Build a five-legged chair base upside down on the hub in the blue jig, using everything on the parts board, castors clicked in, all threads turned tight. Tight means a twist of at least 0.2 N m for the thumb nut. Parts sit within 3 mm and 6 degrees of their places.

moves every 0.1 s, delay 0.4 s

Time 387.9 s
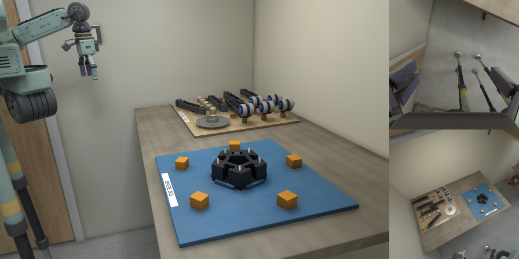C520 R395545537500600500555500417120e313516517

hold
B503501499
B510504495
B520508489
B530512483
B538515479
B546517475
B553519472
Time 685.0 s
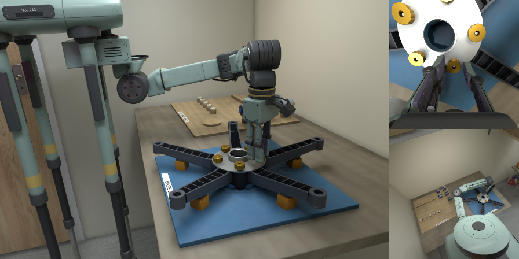C520 R541580420500600500572500570033e532536508

R493489551500490500500e491488550
R491494560500488501500e488497559
R491496565500487501500e483500563
R490497566501487501500e479502561
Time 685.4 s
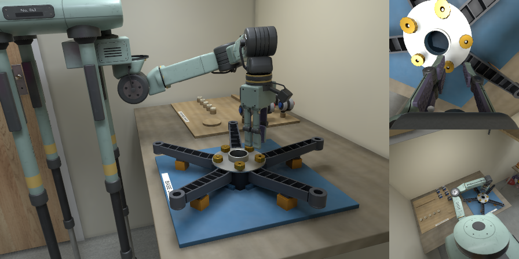C520 R540572427500600500568500573033e531530514

R490498565501488501500e474504559
R491498566501487501500e467502560
R491499567500487501500e455490559
R491500565500487500500e451493555
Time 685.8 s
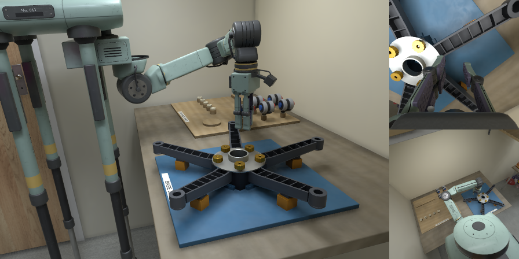C520 R536569454501600499554500584033e525526539

R490501565501487500500e451504550
R491503566501487501500e447508547
R491505566501487501500e438497541
R491507564501488501500e438499534
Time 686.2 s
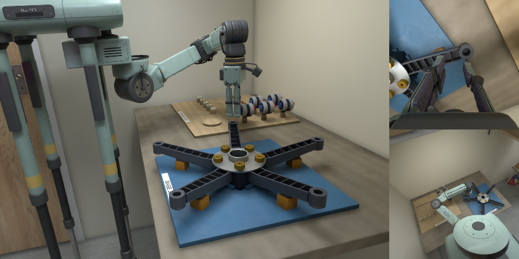C520 R532569482500600499537501593033e510526565

R491509564501488501500e441510529
R491511565500488500500e436504522
R491511563500488500500e439501515
R491511564501487500500e446509511
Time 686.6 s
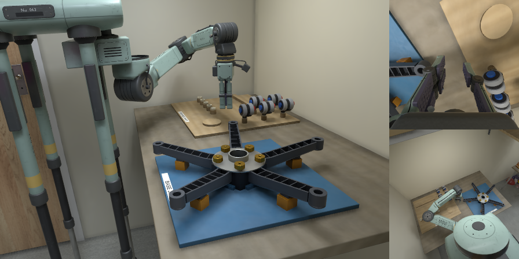C520 R527570511500600500518500598033e485526586

R491513565501487500500e452516508
R491514564501488500500e456517505
R492512555501489500500e466513502
R494510547501491500500e475509500
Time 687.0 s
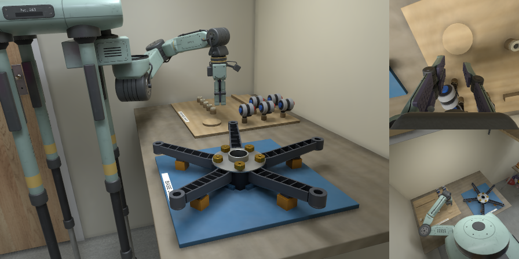C520 R523575539500600499499501600033e457529596

R496507535501493500500e484505499
R498505522501496500500
R499502509
hold
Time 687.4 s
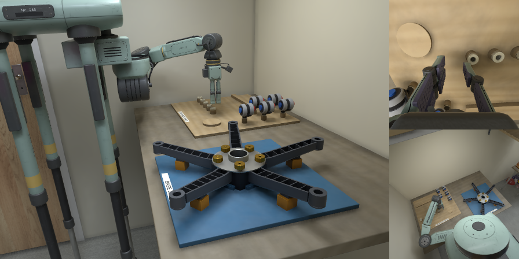C520 R519581565500600499481501598033e437536598

R501500500500500500500
R501500500
R500501500500500500504
R500504500
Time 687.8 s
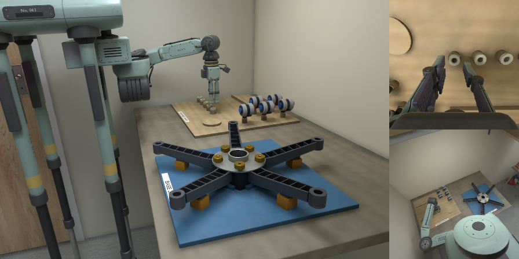C520 R518582573500600500477500597033e432538598

R501509500
R501515500500499500500
R500518500
R499516500
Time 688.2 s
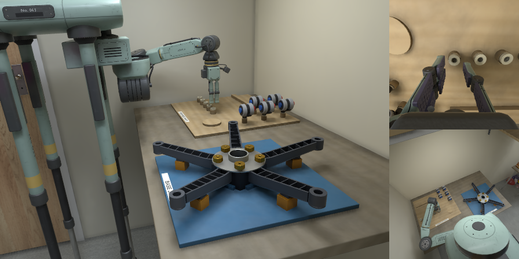C520 R518583573500600500477500597034e432538598

R500510500e499502500
hold
hold
hold
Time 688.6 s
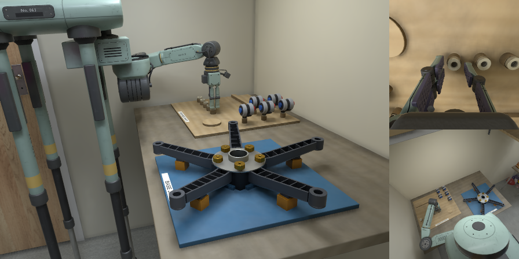C520 R518589573500600500476500597037e432542598

R500500500500500500463
hold
hold
hold
hold
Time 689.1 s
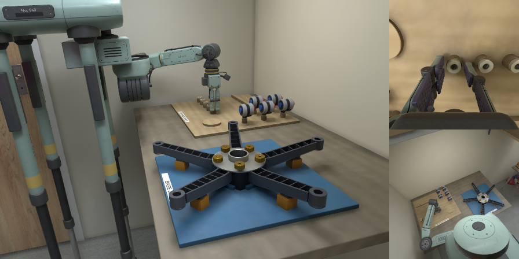C520 R518591573500600500476500597037e432542598

hold
hold
hold
hold
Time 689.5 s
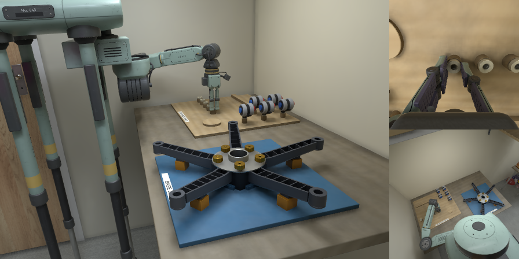C520 R518591573500600500476500597024e432542598

hold
R500498500
R500496500
R500491500
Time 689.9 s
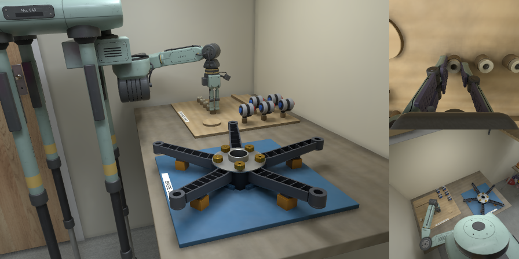C520 R518591573500600500476500597023e432542598

R500485500
R498481496
R495479488
R492480476e502486498
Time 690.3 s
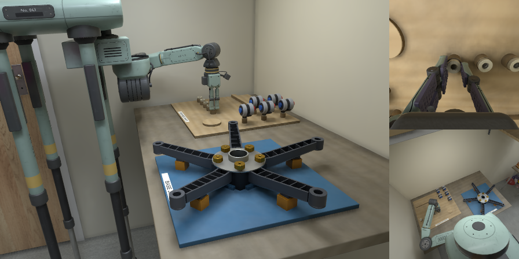C520 R518590573500600500476500597023e432542598

R490484464e504485498
R492487453e512484498
R498488445e525482498
R507490441e539480497
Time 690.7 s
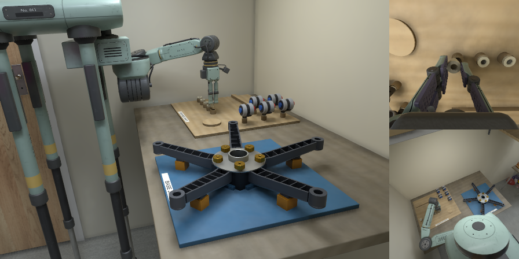C520 R516581570500600500476500597023e432539598

R515491440e550476493
R518491438e556475488
R516491439e555476483
R512492437e556481479
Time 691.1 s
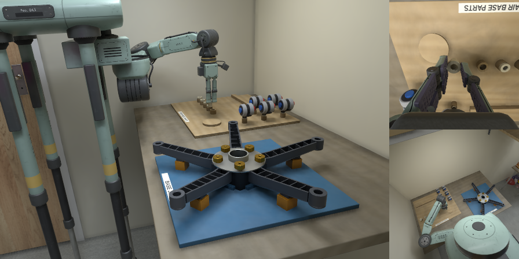C520 R515575548500600501476499597023e438531597

R507493435e561493477
R501494435e564504474
R495495435e559499468
R489496438e554500464
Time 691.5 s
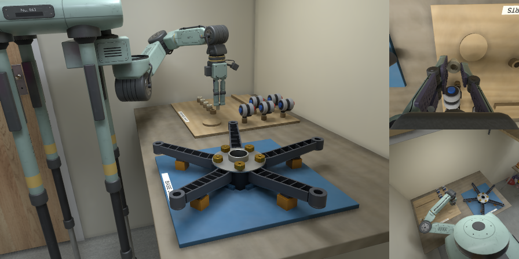C520 R521571521500600501476499597023e461519592

R483496437e551498458
R477498441e547501456
R471498444e543501452
R463499448e540505450
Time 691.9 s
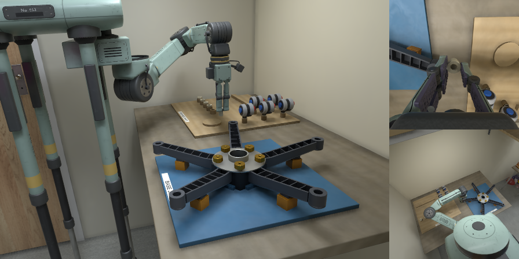C520 R521569493500600501476499597023e488517580

R457500456e530500452
R449501462e526500450
R445501470e523503449
R446502478e518503450
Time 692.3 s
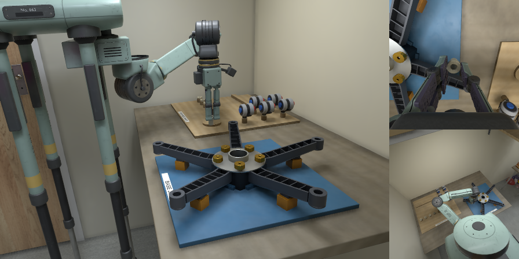C520 R510568467500600501476499597023e510516560

R451502484e514504453
R460502489e510506460
R474502494e505502475
R486501498
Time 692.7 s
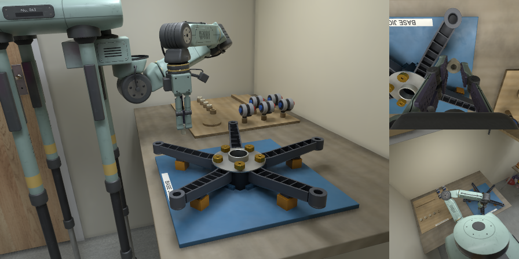C520 R487568452501600500476500597023e522516537

hold
R499500500
hold
hold
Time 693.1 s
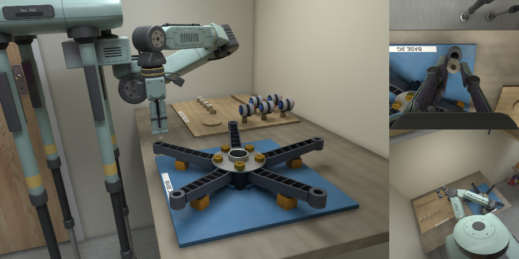C520 R472569447500600500476500597023e526517519

R500502500
R500504500
R500506500
R500507500
R500508501
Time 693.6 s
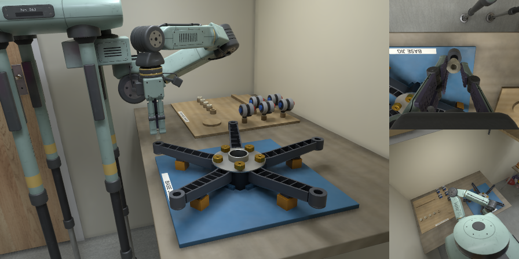C520 R471569447500600500476500597023e526516518

R500509500
R500511500
R500512500
R500510500
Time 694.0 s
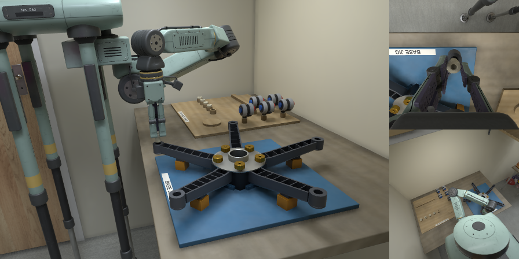C520 R471572447500600500476500597023e527517518

R500506500
R500503500
hold
hold
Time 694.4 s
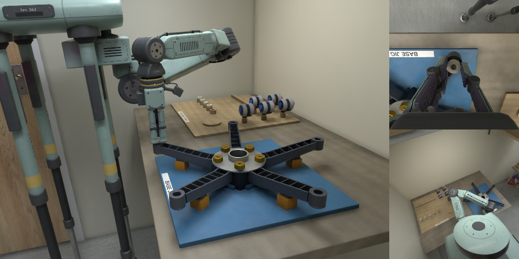C520 R471577448500600500476500597023e527519518

R500501500500500500514
hold
hold
hold
hold
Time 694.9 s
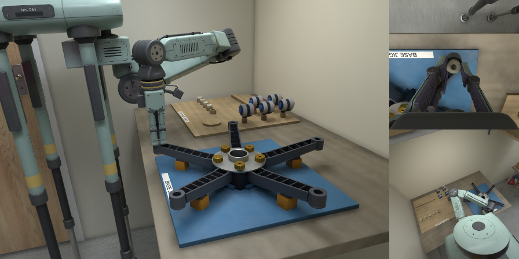C520 R471578448500600500476500597023e528520518

hold
R500497500
R500494500
R503489500
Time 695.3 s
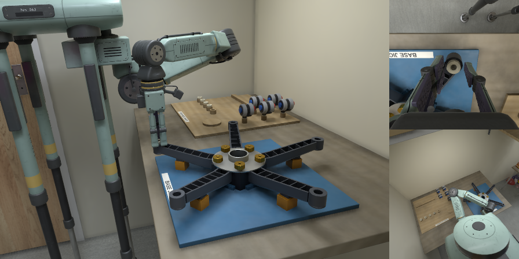C520 R471578448500600500476500597037e528520518

R508484501e497496509
R518483505e497499519
R532485509500499500500e499509529
R545489514e499518538
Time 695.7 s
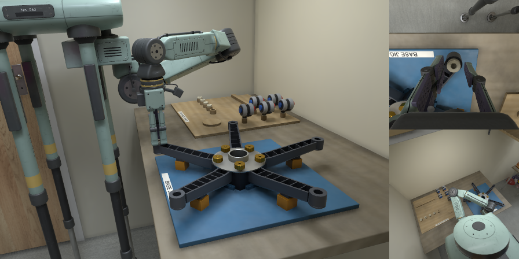C520 R471576448500600500476500597037e528520518

R554495520500498500500e496523544
R558499528e486512553
R556500534501498499500e478502556
R548500541501498499500e470495556
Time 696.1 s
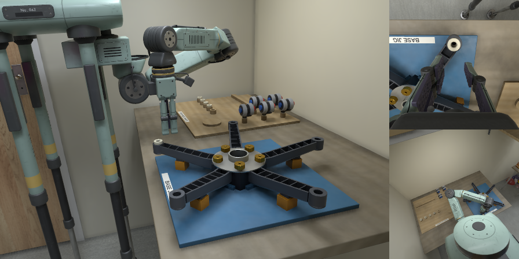C520 R481569450500600499475501597037e527520526

R543501549500498499500e465500556
R536501555500498499500e458498556
R528502560501498499500e455502552
R520503562501498499500e448499549
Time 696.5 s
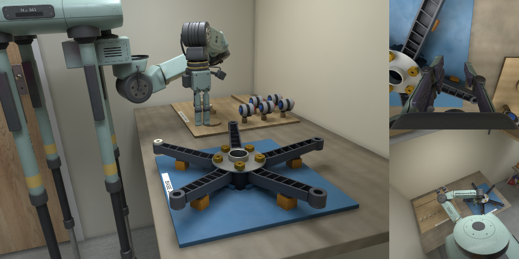C520 R505568463499600500472500596037e521527548

R514504563500498500500e442496544
R508504566501498500500e438498540
R501505564501498499500e438501532
R496507564e435502527
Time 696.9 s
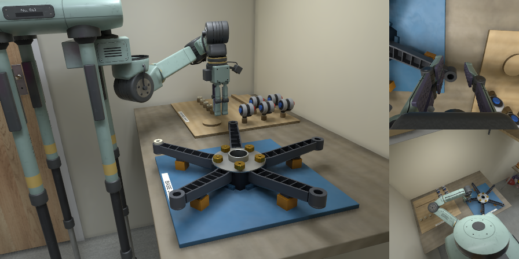C520 R519569488500600499469500595037e503527572

R490508565501498500500e431502522
R484508563e431502515
R479509562501498500500e431508510
R477509560501498500500e432503503
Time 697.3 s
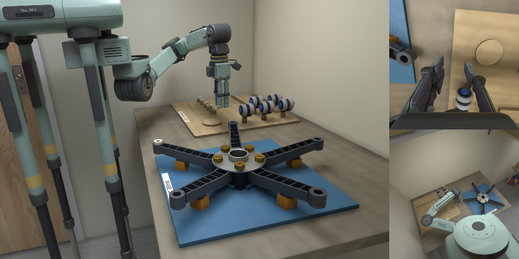C520 R522571517500600499467501594037e477527590

R478510559501498500500e439505498
R486510559501498500500e455513498
R497511560e473517499
R506511557501498501500e490512500
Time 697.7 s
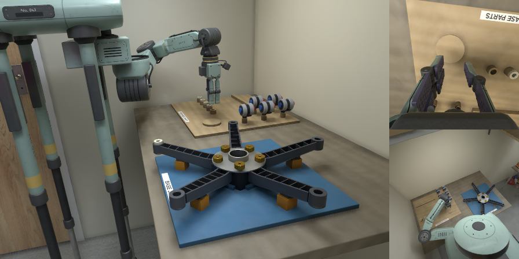C520 R514575545500600499464501593037e446530597

R512510551e499510502
R513508541501499500500e505506502
R510505526
R507503514
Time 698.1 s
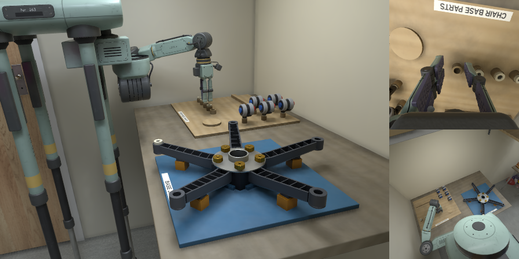C520 R509579571500600499462501592037e425535596

hold
hold
hold
hold
